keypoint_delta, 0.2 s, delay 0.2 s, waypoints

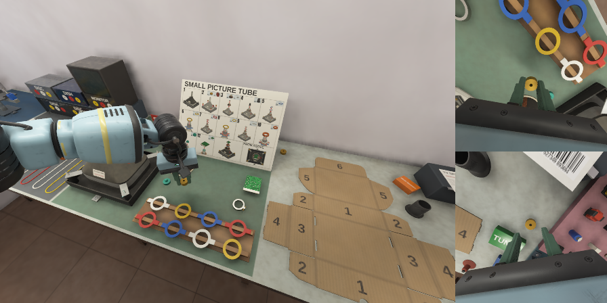R 750 492 183, 0 100 0, 89 0 46, 42. L -148 483 358, 0 100 0, -97 0 -24, 23. Base. Head 0 44. Camera 553, 0 70 72, 100 0 0

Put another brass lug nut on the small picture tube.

R500499500501500498501500499 L460470460518500480482500520 B500500500
